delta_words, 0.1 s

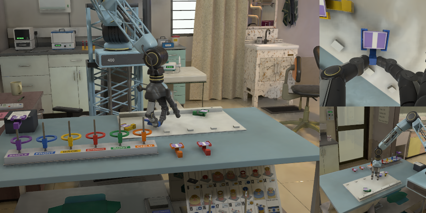R -12 480 1482, 2 100 2, 59 -3 81, 9, tips 0 -18 174, 30 113 166, 0 15 176, -30 111 168. Base. Camera 524, 0 27 96, 100 1 0

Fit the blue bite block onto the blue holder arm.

R left 29 up 21 near 21 cw 3 close 9t500520491i500492505m500469484r500493505 B500500500
